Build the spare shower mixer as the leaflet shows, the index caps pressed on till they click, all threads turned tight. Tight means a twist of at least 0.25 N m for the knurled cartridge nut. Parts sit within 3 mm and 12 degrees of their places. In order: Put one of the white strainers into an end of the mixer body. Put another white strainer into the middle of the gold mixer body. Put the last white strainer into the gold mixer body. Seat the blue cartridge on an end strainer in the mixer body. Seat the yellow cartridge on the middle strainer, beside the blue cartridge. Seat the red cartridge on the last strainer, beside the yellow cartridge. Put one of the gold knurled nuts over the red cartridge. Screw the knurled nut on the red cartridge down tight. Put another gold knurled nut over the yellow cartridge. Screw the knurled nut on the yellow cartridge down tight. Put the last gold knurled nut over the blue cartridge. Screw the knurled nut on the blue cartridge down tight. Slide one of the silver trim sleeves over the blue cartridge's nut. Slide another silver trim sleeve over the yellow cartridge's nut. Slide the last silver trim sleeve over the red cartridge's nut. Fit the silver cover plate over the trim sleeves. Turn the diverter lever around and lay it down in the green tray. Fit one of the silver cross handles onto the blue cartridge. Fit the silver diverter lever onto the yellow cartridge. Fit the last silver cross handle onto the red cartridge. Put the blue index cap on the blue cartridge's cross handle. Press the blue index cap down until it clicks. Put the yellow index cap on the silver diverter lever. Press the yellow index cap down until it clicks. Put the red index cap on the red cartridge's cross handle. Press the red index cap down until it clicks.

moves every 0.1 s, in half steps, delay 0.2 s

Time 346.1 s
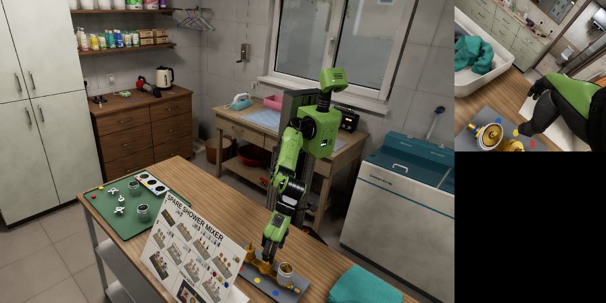C528 R549687432500600500441500419064t515507624i524586625m506586625r490541566e565669519

B438497546
R500498502500500500500 B433497549
B431497550
B430497552
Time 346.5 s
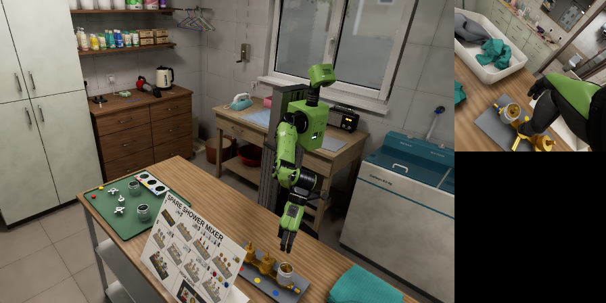C528 R564687445500600500452500412064t515507624i524586625m506586625r490541566e569670534

B431496553
B432496551
B435497546
B439497543
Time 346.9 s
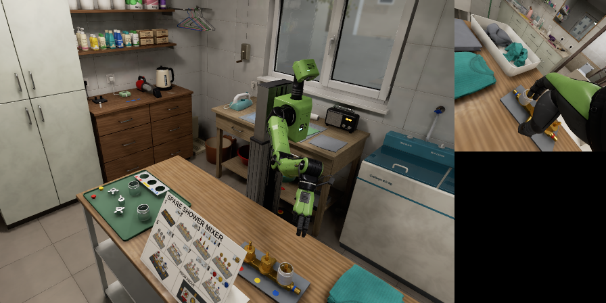C528 R580687465500600500467500406064t515507624i524586625m506586625r490541566e571670553

R498500498 B445498541
B451498536
B458498531
B466499525
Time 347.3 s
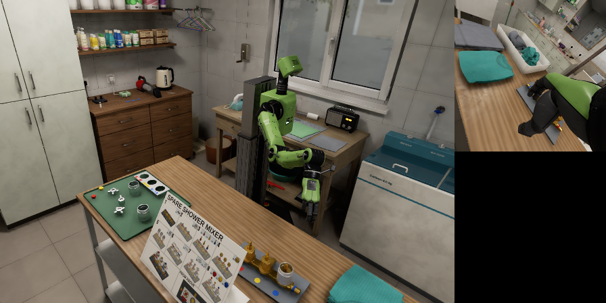C528 R590687485500600500480500402064t515507624i524586625m506586625r490541566e569670571

R500502498 B475499517
R498502496 B485499510
hold
R502502498 B500499497
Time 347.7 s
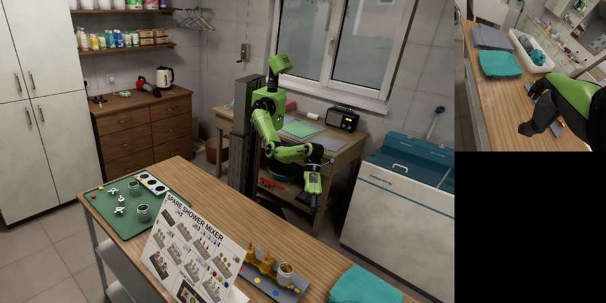C528 R594686496500600500488500401064t515507624i524586625m506586625r490541566e567669580

B503499490
B505499482
B507499473
R498498500 B508499465
